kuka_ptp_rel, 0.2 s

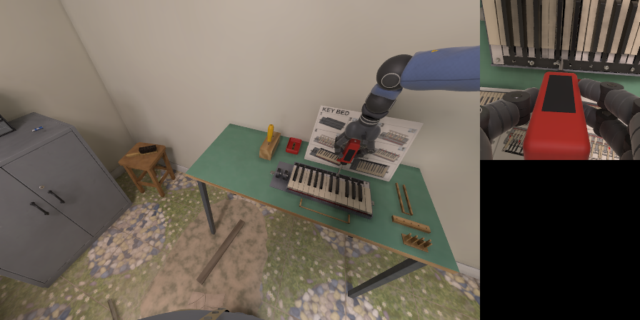R joints 118 44 -126 105 -68 6 70, 798 -349 183, 16 -6 -99, 22 97 -2, 36, tips 0 -30 176, 15 28 177, -15 28 177. Torso joints 687. Base. Camera 132 2 704, 71 14 -69, 19 -98 -1

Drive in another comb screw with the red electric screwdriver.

PTP_REL {A1 -0.05, A2 0.03, A3 0.00, A4 -0.26, A5 -0.01, A6 0.05, A7 -0.27}
GRIP(21.0)
